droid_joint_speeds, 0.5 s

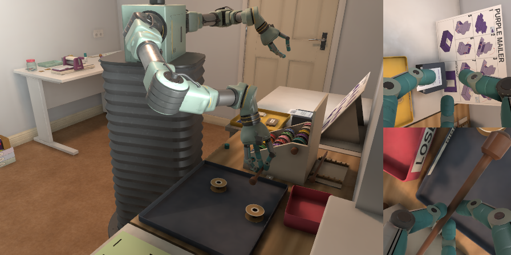R joints 56 57 -79 112 73 -89 -78, 489 -325 97, 33 -10 -94, -90 27 -34, 15, tips 0 -8 147, 15 12 147, -15 12 147. L joints 92 68 -86 127 80 -98 -75, 538 368 358, 68 18 -71, 68 18 71, 33, tips 0 25 146, 21 -12 147, -22 -12 147. Torso joints 411. Base. Camera 476 -1213 594, -23 89 -39, 97 25 1

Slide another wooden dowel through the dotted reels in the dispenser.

[0.05, -0.21, -0.03, -0.05, 0.04, -0.16, 0.17, 1.00, 0.000, 0.000, 0.000, 0.000, 0.000, 0.000, 0.000, 0.000, 0.000, 0.00, 0.00, 0.00, 0.00, 0.00, 0.00, 0.00, 0.76, 0.000, 0.000, 0.000, 0.000, 0.000, 0.000, 0.000, 0.000, 0.000, 0.000, 0.000, 0.000, 0.000]
